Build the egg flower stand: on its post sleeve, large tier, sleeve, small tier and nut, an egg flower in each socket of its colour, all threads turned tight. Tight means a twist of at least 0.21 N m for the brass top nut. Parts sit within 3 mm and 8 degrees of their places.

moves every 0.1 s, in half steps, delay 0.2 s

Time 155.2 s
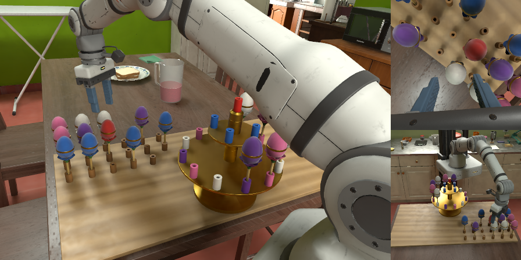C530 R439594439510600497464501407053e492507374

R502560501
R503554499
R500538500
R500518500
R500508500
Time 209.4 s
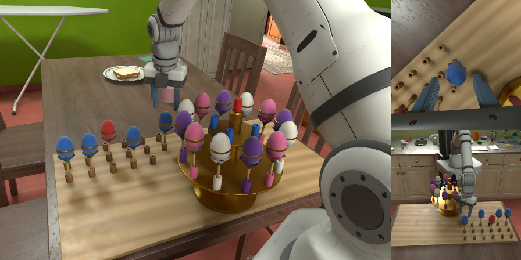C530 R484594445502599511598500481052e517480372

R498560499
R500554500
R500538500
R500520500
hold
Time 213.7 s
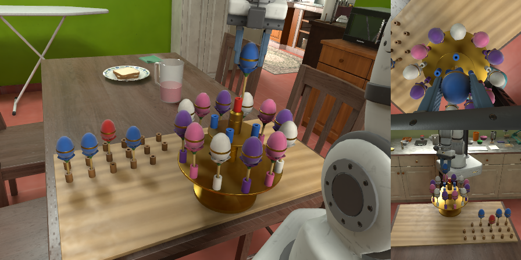C530 R534545405501599512598501481040e550444320

R516532476
R504522495
hold
hold
hold
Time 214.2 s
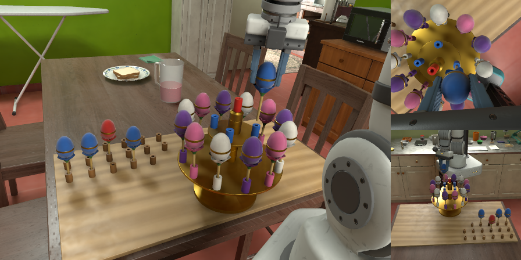C530 R540551396501599511598501481040e552443312

R500510500498500499500
R501522498497500501500
R503532499497500503500
R504536502497500503500
R504536502498500504500
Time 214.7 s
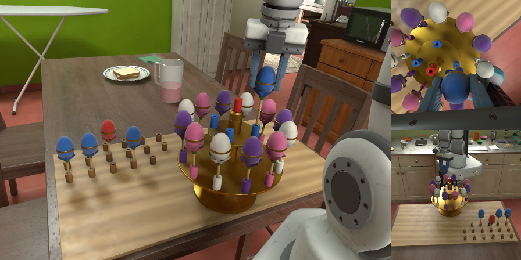C530 R540554396501599510598501481040e552443313

R502532501498500504512
R503518499
R502506501
hold
hold
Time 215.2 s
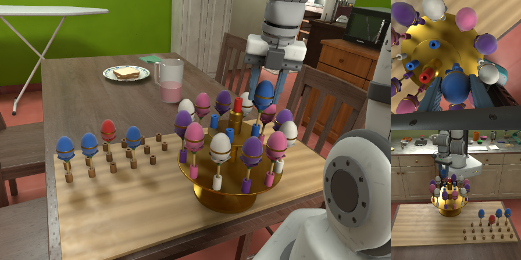C530 R541561396498600508598503481045e551444320

hold
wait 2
R500478500
R498452499
R494420500
R486406498
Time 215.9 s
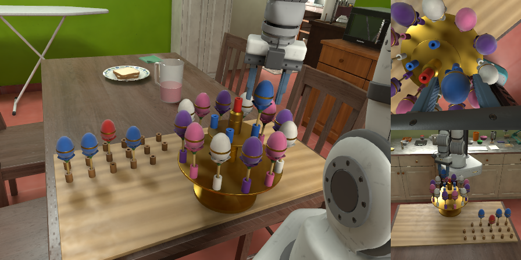C530 R541560396498600508598503481052e551444319

R468422498
R450454495
R445486497
R445506501500500500500
R430520506
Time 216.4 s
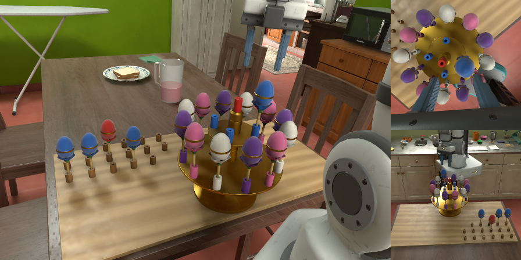C530 R535542396499600509598503481052e552443308

R410528513501500498500
R395530524
R390530531
R392528536502500501500
R393528538
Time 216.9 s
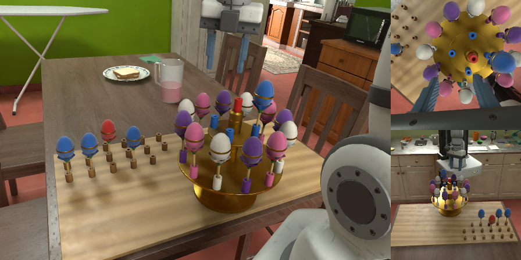C530 R515547398500600509598502481052e547444317

R394526543
R395526545500500500500
R396528548
R399532547502500501500
R406548544
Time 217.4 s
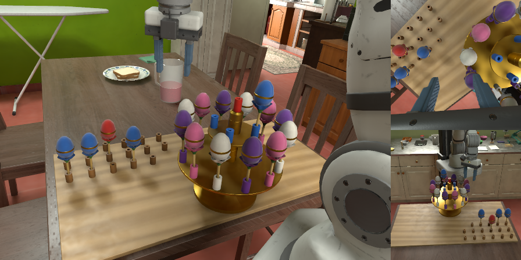C530 R488554408501600509598501481052e533450334

R419566538503500499500
R442590530
R464604520
R485612509
R497608503
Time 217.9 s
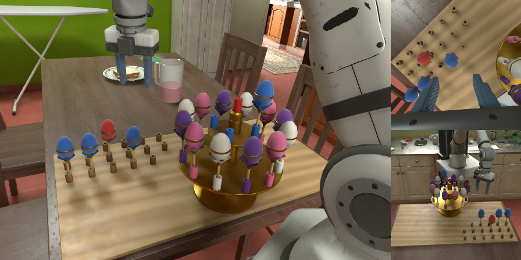C530 R466568418502599510598500481052e516462349

R500590500
R502562501
R503532499
hold
R500500500
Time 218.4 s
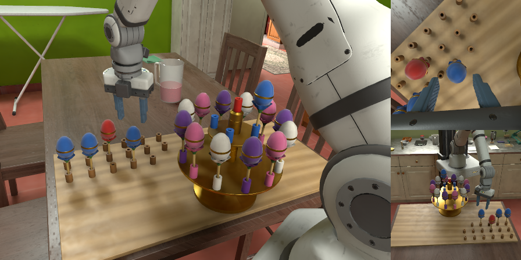C530 R464592419501599510598501481052e508473359

hold
R500502500
R498512499
R496528500501500498500
R495548502
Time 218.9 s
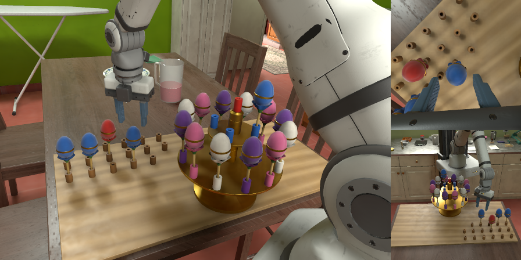C530 R464594419501599511598501481052e508473359

R496560500
R500554500
R500538500
R500518500
hold
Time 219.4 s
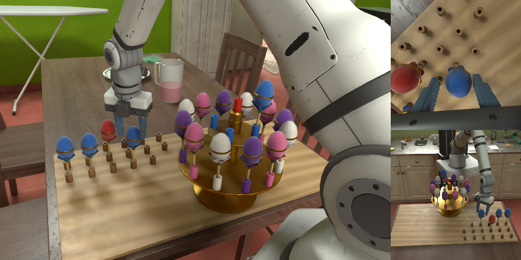C530 R463605419502599511598500481052e504480363

R501500498
R501500498500500500483
hold
hold
hold
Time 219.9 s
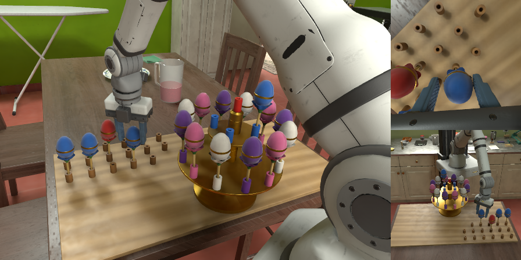C530 R463608419502599511598500481052e503481364

hold
hold
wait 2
R501488503
R501472503
R501446503
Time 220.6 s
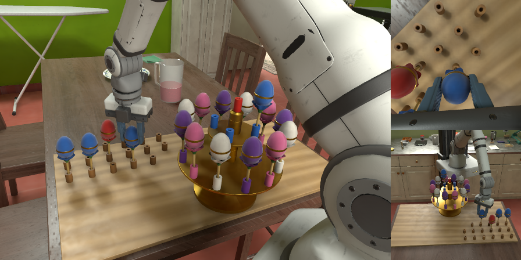C530 R463608419502599511598500481040e503481364

R500426500
R500404500
R500390500
R500382500
R503382499
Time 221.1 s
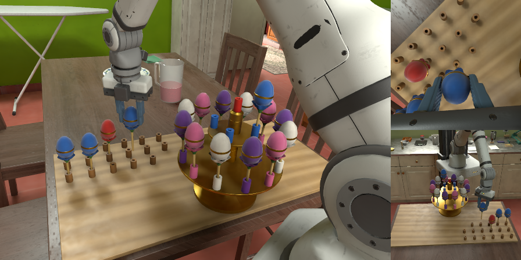C530 R463590420502599511598500481040e507474359

R507382499
R520386499
R544398499
R569414496
R593438495
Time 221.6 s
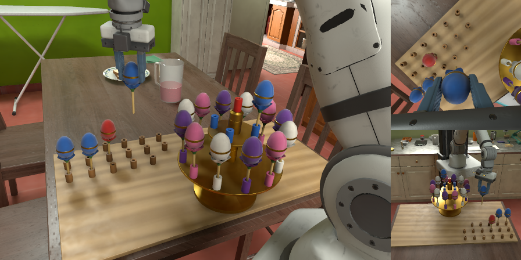C530 R466561420502599511598500481040e516462349

R606458494
R613474494
R615480493
R617482490
R617482490
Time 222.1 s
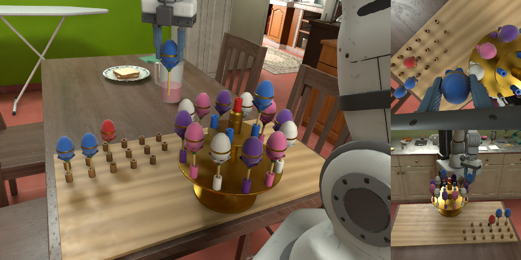C530 R491548418502599511598500481040e531452339

R615484489
R609488488
R585494487
R564500487
R557512487
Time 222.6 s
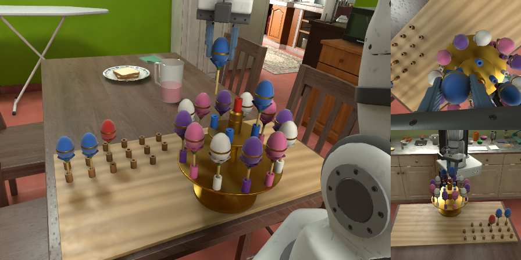C530 R519544416502599511598500481040e544447330

R558522485
R544530488
R522534494
R507526499
hold
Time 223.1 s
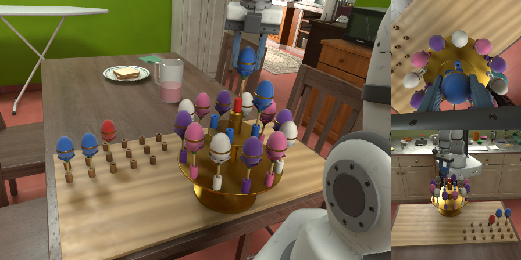C530 R532549412502599511598500481040e548445326

hold
hold
R498508499
R498520499498500499500
R501532498497500501500
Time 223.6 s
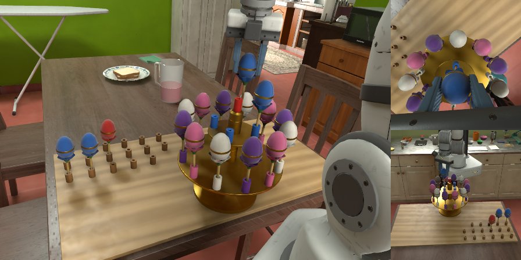C530 R533551412502599511598500481040e548446327

R504538502498500506500
R504536502
R504528502498500504512
R500516500
R500506500
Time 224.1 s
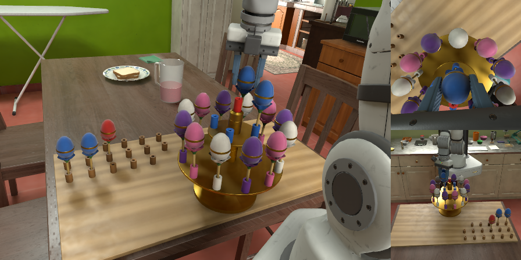C530 R533560412500600509598502481040e548447332

hold
hold
hold
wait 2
R500478500
R500454500
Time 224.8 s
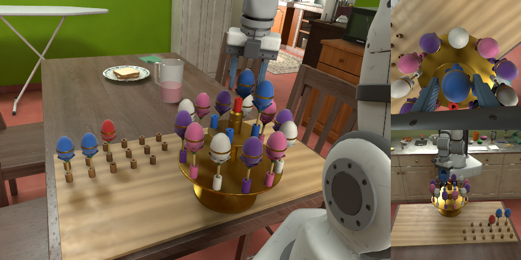C530 R533561412500600509598502481052e548447333

R500424500
R497412497500502500500
R485430489
R469462481500502500500
R452490474500504500500
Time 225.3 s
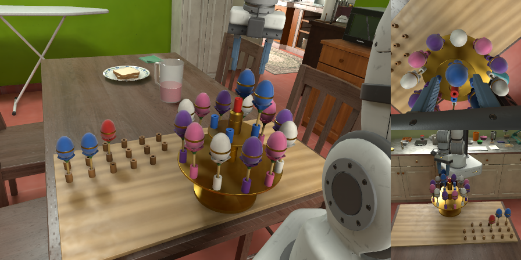C530 R533548412500600509598502481052e549445326

R439502470
R419510467500506500500
R402510466500508500500
R388510471500510500500
R385508481500510500500
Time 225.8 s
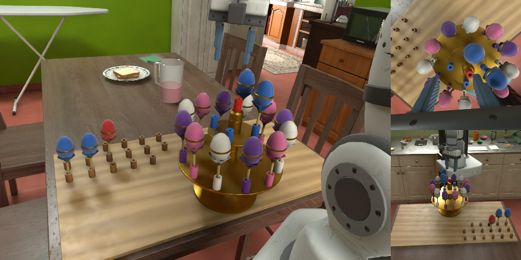C530 R520544406500600510597502477052e547444321

R385508490500510500500
R386508494500510500500
R383506500500510500500
R384506504500510500500
R384506509500510500500
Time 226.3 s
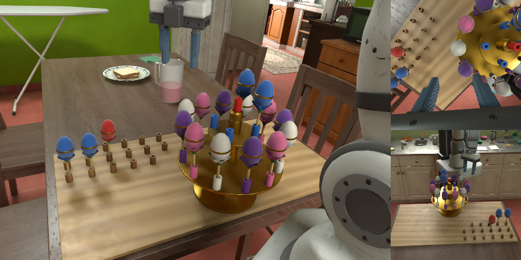C530 R491546401502599510595501469052e538446326

R385504511499508502500
R385506516501508503500
R387512518502510501500
R392528516500510500500
R401548515500510500500
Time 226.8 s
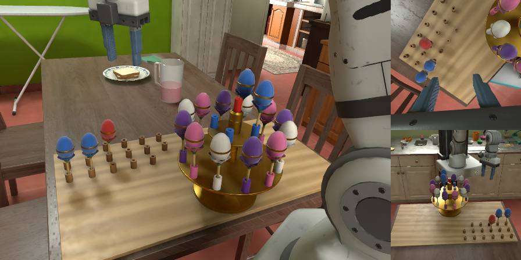C530 R462547403503599510592501461052e521454336

R424574512500510500500
R449596509502510501500
R472610506502508501500
R490614503502506501500
R499614502500506500500
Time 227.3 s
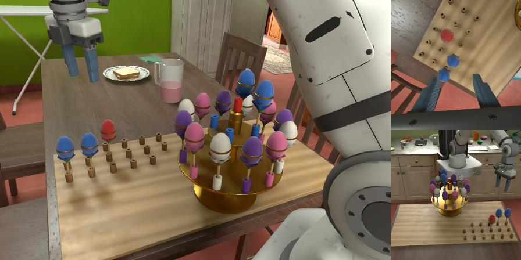C530 R439562406505599509588500453052e503467345

R502608501
R503588499
R501560498
R500530500
hold
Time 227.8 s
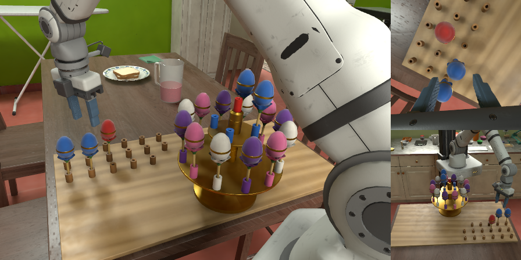C530 R438590407505599509586500449052e494478352

hold
hold
hold
hold
R500514500
R497530501500502500500
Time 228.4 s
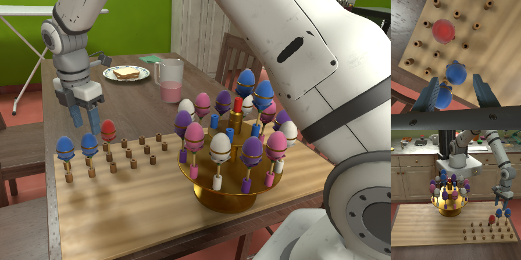C530 R438594407505599510586501449052e493480353

R497550501
R497558503
R499554502
R500538500
R500520500
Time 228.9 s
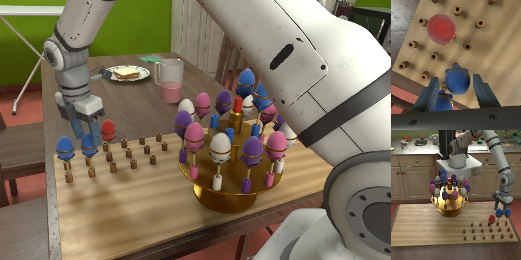C530 R438604407505599509586500449052e490485355

hold
hold
R501498498500500500483
hold
hold
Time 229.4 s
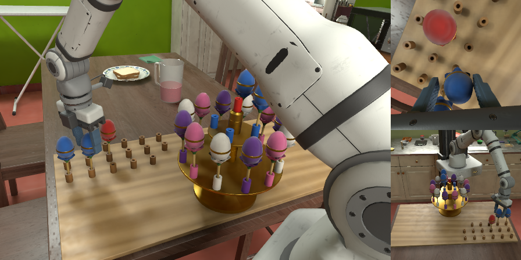C530 R437608407505599509586501449052e489488357

R500500500
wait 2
R498490499
R497474501
R498448499
R500424500
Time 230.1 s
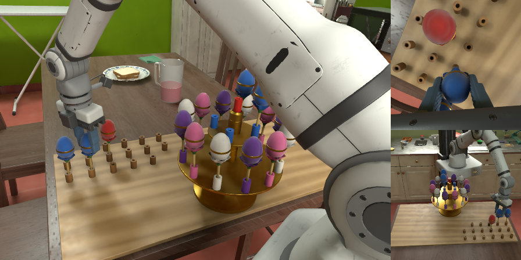C530 R437607407505599509586500449039e489488357

R504402500
R509390499
R520386499
R529386499
R544392499
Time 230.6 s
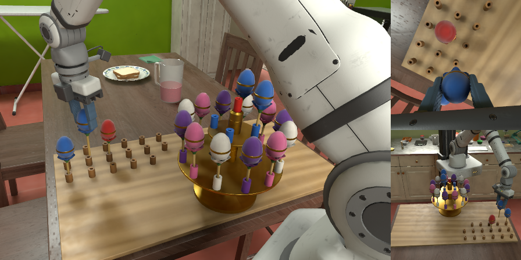C530 R438588407505599510586501449039e495477352

R556402499
R572418499
R580434500
R570456498
R556474499
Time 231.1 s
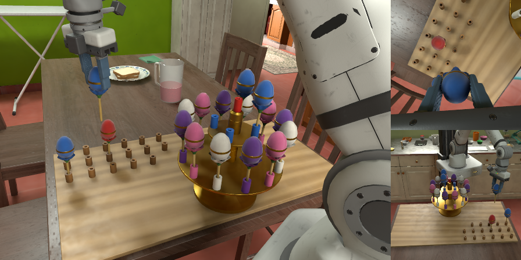C530 R450562407505599510586501449039e509463344

R562480497
R581476497
R599470491
R607468486
R609470482
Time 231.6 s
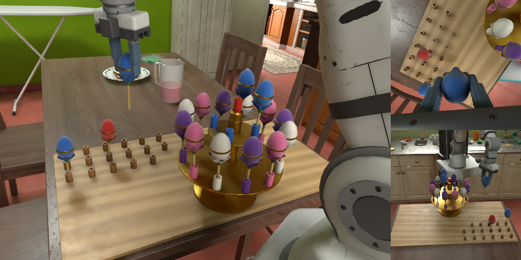C530 R468553407505599510586501449039e521455338

R611470477
R607472471
R601476466
R579482470
R563488474
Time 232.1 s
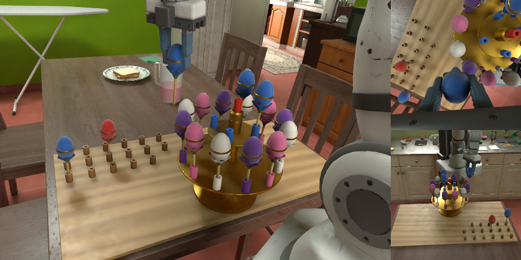C530 R495546401505599510586501449039e538446326

R558492474
R568496467
R576512462
R575530464
R551540476
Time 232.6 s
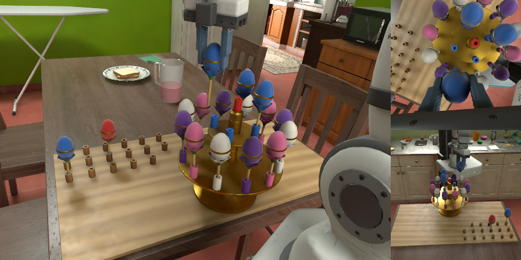C530 R514543394505599510586501449039e548443313

R524538488
R505524498
hold
hold
hold
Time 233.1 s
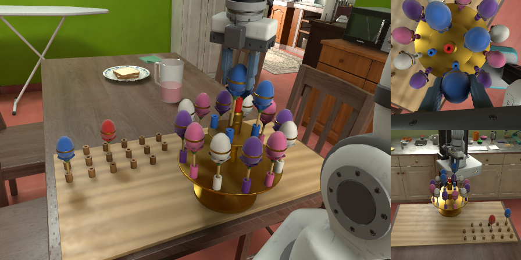C530 R525551389505599510586500449039e551443310

R498510499501500498500
R498520499
R501532498500500500500
R503538499501500503500
R503536499502500505500
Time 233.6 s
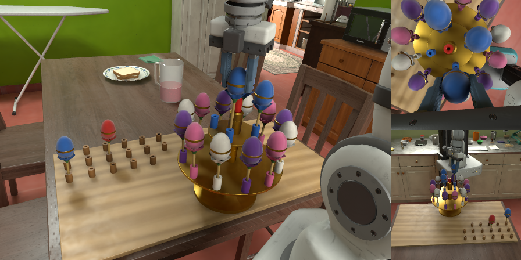C530 R524553388506599510586500449039e550443311

R503530499500500504513
R502516501
hold
R500500500
hold
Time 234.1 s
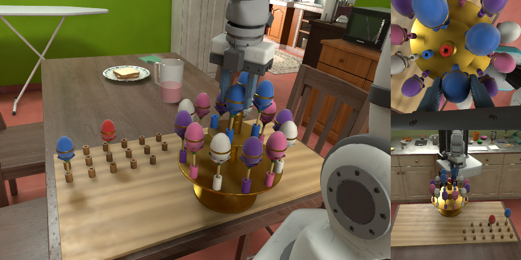C530 R525561388504599510586502449046e549443315

hold
R500478500
R500452500
R498418499500498500500
R494402500500494500500
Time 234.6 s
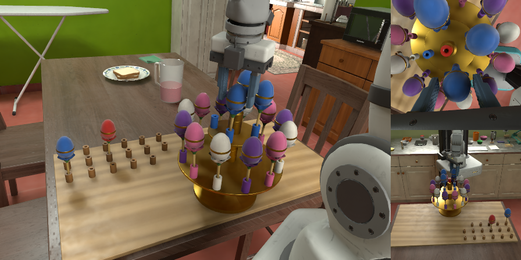C530 R525558388504599510586502449052e549443314

R472414504500492500500
R445442508500490500500
R414478514498486499500
R394504517500482500500
R385518516500478500500
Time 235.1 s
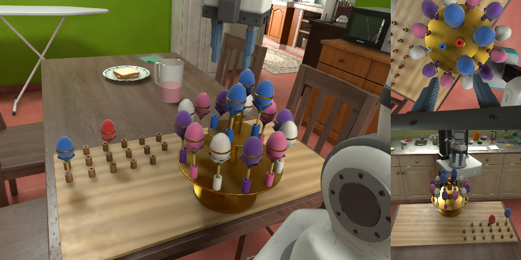C530 R518539389503599511589502454052e552443305

R384520515500478500500
R384520515500478500500
R383520517499478502500
R383520517499476502500
R383518517500476500500
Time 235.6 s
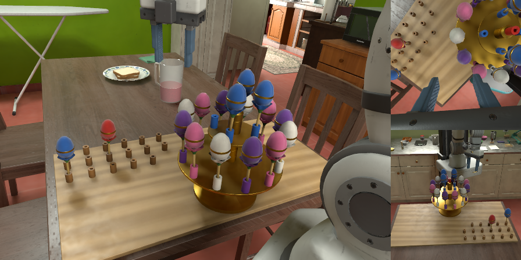C530 R489543393502599511596501471052e541445319

R384518515500478500500
R384520515499478502500
R388520515501478503500
R395516513502478501500
R416512509500484500500
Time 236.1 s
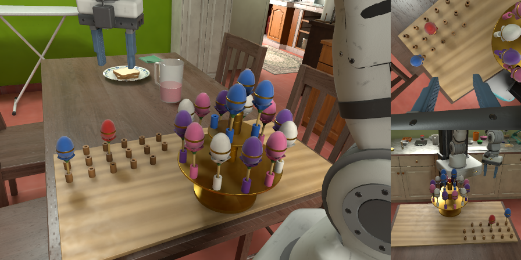C530 R459548397500599510600501491052e523451331

R436512508499488502500
R439520507501488503500
R430536508502484501500
R428564507500480500500
R436588508500478500500
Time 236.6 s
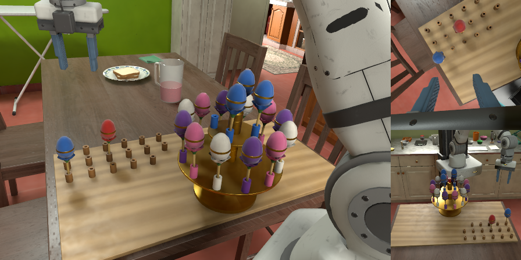C530 R439552399498599511600501505052e510460338

R452602506500480500500
R466610503500482500500
R480612502500488500500
R488608502502492501500
R496588500501494503500
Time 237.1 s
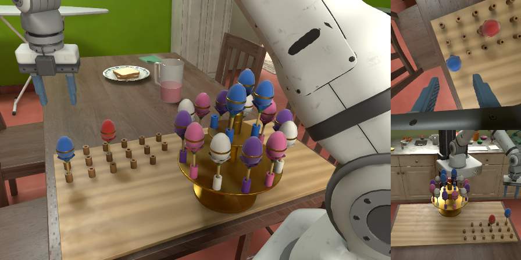C530 R426577401498599510598500522052e495473346

R499562497
R503530499
R500510500
hold
hold
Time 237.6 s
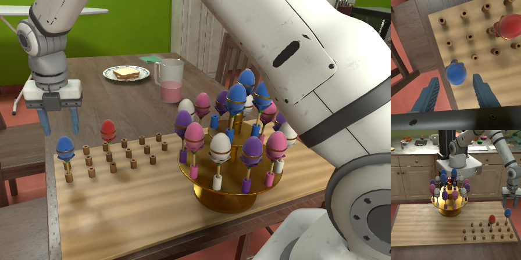C530 R425593401496599511597501525052e489482350

R498514499
R499530497501500498500
R496550498
R496560498
R498554499
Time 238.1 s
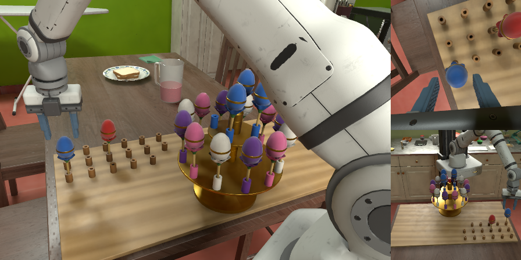C530 R424597401497599511597500525052e488483350

R500540500
R501520498
hold
hold
R502498501500500500483
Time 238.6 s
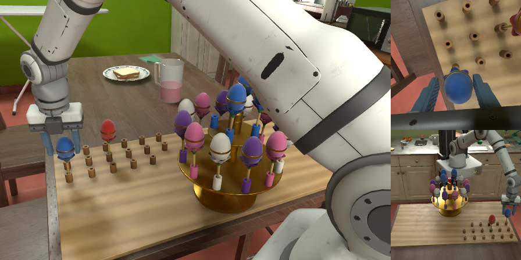C530 R424608400497599511597500525052e484490353

hold
hold
hold
hold
hold
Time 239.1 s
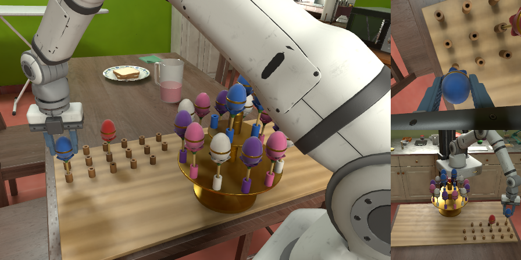C530 R424608400497599511597500525040e484490353

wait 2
R497488501
R496472500
R497446501
R504422500
R522404500
R543398500
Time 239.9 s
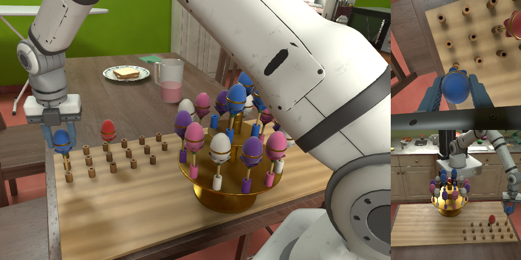C530 R424601401498599511597500525040e485487351

R569408500
R588422502
R599432502
R602436503
R603438501
